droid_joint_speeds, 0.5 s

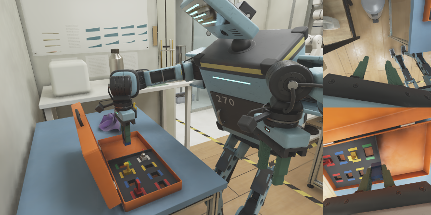R joints 106 35 -73 94 81 -101 66, 540 -184 921, 0 0 -100, -15 -99 0, 25. L joints 129 65 -89 121 100 -97 27, 421 302 998, 0 0 -100, -50 -87 0, 44. Torso joints 396. Base. Camera 832 462 1293, -55 -76 -34, -80 59 -3

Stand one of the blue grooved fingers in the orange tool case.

[0.10, -0.66, -0.10, -0.69, -0.09, 0.07, 0.00, 0.85, 0.01, 0.00, 0.00, 0.00, 0.00, -0.01, 0.00, 0.60, -0.002, 0.000, 0.000, 0.000]
